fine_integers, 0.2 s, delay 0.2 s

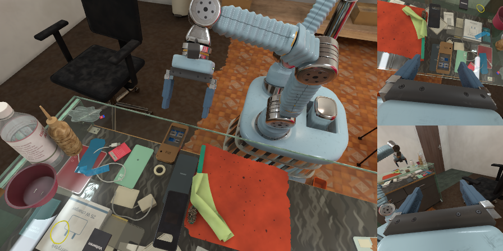R 359 -305 965, 54 84 -7, 84 -54 -1, 94. L 347 533 954, 0 64 -77, 100 0 0, 94. Camera 209 888 1369, 21 -58 -79, -95 -32 -2
35925,-30510,96503,-16865,-9043,-15610,9400,34680,53280,95417,-18190,-18178,-6604,9391

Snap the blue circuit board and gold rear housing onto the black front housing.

done
